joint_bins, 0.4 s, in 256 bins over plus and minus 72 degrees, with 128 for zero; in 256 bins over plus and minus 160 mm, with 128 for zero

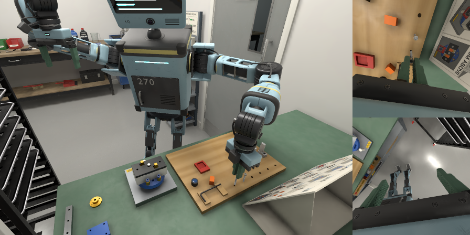R joints 138 47 -84 98 118 -115 58, 410 -257 410, 0 0 -100, 0 -100 0, 110. L joints 111 58 -105 83 -87 79 -28, 524 422 87, 1 0 -100, 79 61 1, 9. Torso joints 481. Base. Camera 1008 296 603, -83 -16 -53, -19 98 0

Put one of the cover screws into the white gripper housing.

128 128 128 128 128 128 128 255 129 128 129 128 128 130 128 0 128 128 128 128
